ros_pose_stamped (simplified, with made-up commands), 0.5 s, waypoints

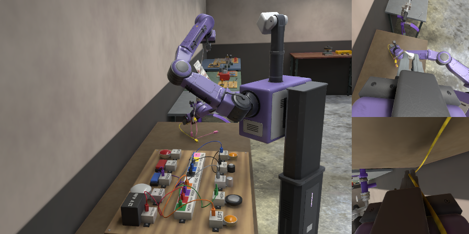R 771 -49 65, 82 -4 -57, 5 100 0, 2. L 466 32 576, 51 -57 -64, -74 -67 0, 12. Base. Camera -845 1318 749, 75 -60 -29, -63 -77 -4
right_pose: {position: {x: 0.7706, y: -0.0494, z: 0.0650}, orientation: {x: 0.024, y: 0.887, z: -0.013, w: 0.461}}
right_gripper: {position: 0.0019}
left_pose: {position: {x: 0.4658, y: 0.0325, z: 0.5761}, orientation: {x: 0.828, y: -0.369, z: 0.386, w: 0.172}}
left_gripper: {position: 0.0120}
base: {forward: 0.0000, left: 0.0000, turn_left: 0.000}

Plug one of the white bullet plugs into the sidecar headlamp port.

right_pose: {position: {x: 0.7707, y: -0.0495, z: 0.0654}, orientation: {x: 0.024, y: 0.887, z: -0.013, w: 0.461}}
right_gripper: {position: 0.0000}
left_pose: {position: {x: 0.4590, y: 0.0347, z: 0.5891}, orientation: {x: 0.828, y: -0.369, z: 0.386, w: 0.171}}
left_gripper: {position: 0.0000}
